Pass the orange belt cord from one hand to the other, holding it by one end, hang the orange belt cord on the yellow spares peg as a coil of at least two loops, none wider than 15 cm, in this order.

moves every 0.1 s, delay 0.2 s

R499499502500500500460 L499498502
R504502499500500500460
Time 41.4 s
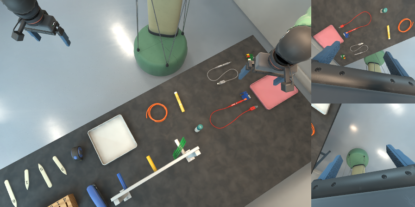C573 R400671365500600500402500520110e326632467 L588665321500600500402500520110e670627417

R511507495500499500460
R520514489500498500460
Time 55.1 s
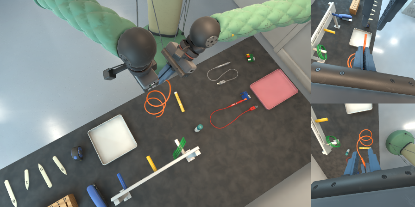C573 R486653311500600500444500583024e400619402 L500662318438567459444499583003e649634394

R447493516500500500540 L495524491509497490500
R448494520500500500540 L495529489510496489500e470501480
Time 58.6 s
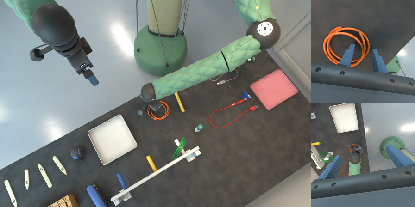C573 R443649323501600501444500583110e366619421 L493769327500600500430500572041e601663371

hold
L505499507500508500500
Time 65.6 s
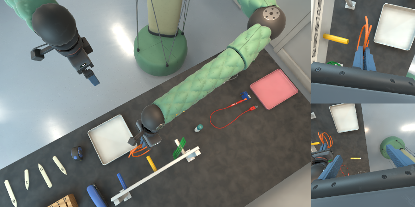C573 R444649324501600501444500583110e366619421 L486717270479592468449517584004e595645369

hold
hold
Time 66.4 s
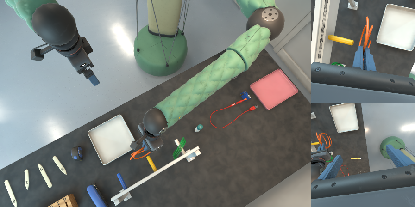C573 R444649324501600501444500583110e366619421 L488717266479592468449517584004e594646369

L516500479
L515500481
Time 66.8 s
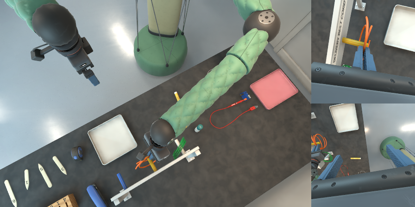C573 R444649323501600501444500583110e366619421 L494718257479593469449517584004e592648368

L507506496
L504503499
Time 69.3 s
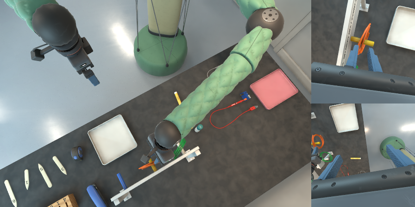C573 R444649323501600501444500583110e366619421 L497711256479592468449517584023e594644369

L481475533501500500540
L483479531500500500540e494492499
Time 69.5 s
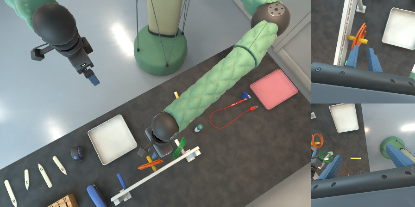C573 R444648324501600501444500583110e366619421 L494704262479592468449517584023e597640369

L487483526500500500540e492493498
L490486518500500500540
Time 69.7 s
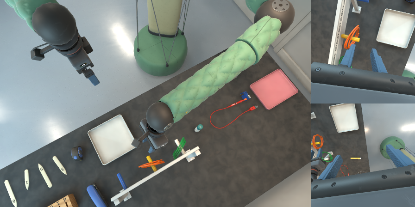C573 R444649324501600501444500583110e366619421 L490699269479592468449517584049e598637370

L493490513501500500522
hold
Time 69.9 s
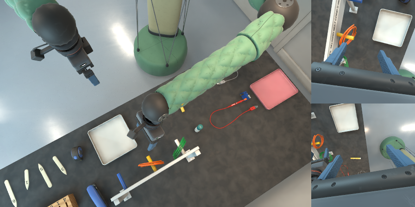C573 R444649324501600501444500583110e366619421 L487696274479592468448517584088e599634371

hold
hold
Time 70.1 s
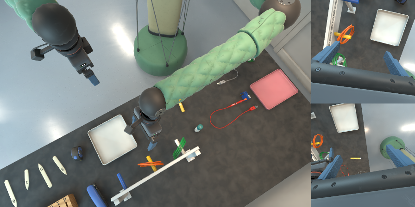C573 R444649324501600501444500583110e366619421 L486694277479593468448517584110e599633371

hold
hold
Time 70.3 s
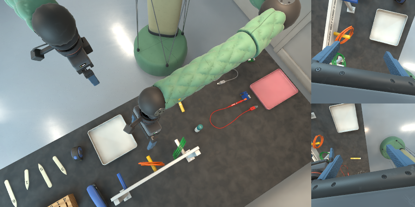C573 R443649323501600501444500583110e366619421 L485694277479593469448517584110e599633371

hold
L500498502
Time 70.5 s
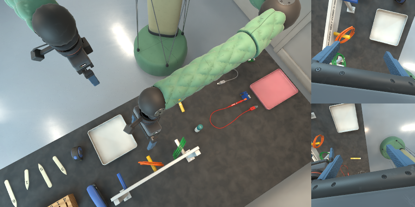C573 R444649323501600501444500583110e366619421 L485694277479593469448517584110e599633371

hold
hold
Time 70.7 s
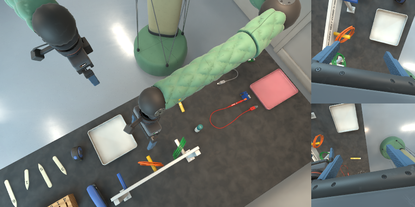C573 R444649324501600501444500583110e366619421 L485694277479593469448517584110e599633371

hold
hold
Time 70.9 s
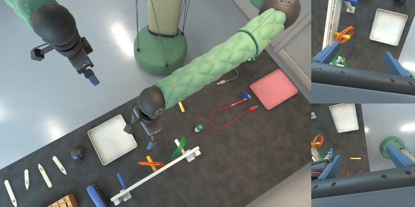C573 R444649324501600501444500583110e366619421 L485694277479593469448517584110e599633371

hold
hold
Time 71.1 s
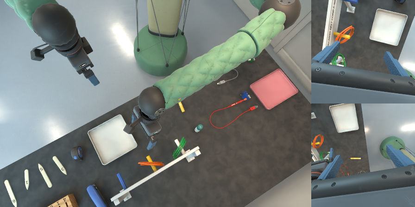C573 R443649324501600501444500583110e366619421 L485694277479593469448517584110e599633371

hold
hold
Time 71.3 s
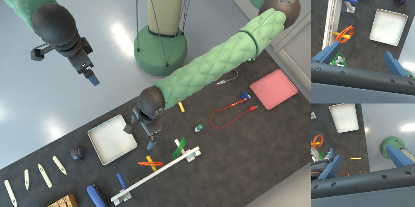C573 R443649324501600501444500583110e366619421 L485694277479593469448517584110e599633371

hold
hold
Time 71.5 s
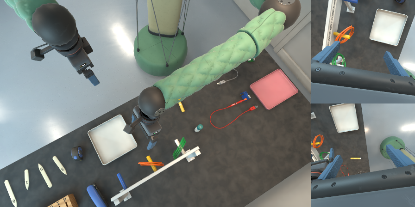C573 R444649324501600501444500583110e366619421 L485694277479593469448517584110e599633371

done
